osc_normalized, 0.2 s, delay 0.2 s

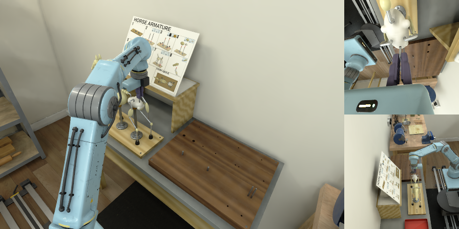R 561 255 250, 0 -1 -100, 100 0 0, 4. Base. Camera 65 -284 714, 64 46 -61, 62 -78 6

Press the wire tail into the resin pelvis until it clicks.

[0.000, 0.000, -0.028, 0.000, 0.000, 0.000, 1.00, 0.000, 0.000, 0.000]
